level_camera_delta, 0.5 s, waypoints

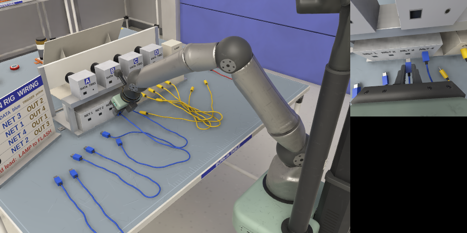R -236 690 1111, -45 79 41, 68 0 74, 15. Base. Camera 752, -1 54 84, 100 2 0

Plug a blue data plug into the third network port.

R492501507499500499485 B500500500
